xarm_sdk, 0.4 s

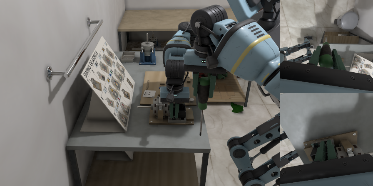R 493 100 49, 0 0 -100, 100 -6 0, 8. L 437 347 301, -1 1 -100, 96 -26 -1, 33. Base. Camera 596 1053 721, 3 -86 -51, -100 -2 -3
right.set_servo_cartesian([493.5, 99.9, 49.5, 180.0, 0.0, 86.6])
right.set_gripper_position(60)
left.set_servo_cartesian([437.4, 346.9, 301.1, -179.3, -0.1, 74.7])
left.set_gripper_position(253)
base.move(0.0, 0.0, 0.0)

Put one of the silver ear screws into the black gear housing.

right.set_servo_cartesian([493.4, 99.7, 43.9, 180.0, -0.1, 86.6])
right.set_gripper_position(2)
left.set_servo_cartesian([437.4, 346.9, 301.2, -179.3, -0.1, 74.7])
left.set_gripper_position(0)
base.move(-0.2, 0.0, 0.0)
